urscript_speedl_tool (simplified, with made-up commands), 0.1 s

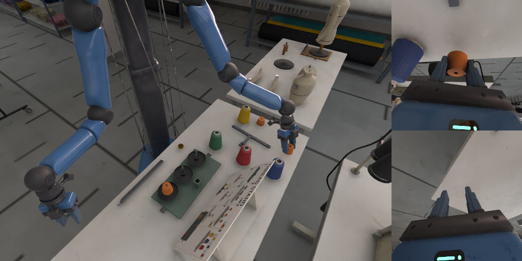R -462 750 256, 4 98 -20, 98 0 17, 40. L 462 815 623, 24 91 -35, 83 0 56, 44. Base. Camera 884, -1 74 68, 100 1 0

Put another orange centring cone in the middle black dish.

right: speedl(in_tool([0.000, 0.000, 0.000, 0.00, 0.00, 0.00]), a=5)
right: rq_move(145)
left: speedl(in_tool([-0.075, -0.052, -0.206, 0.05, 0.04, 0.03]), a=5)
left: rq_move(172)
set_base([0.000, 0.000, 0.00])
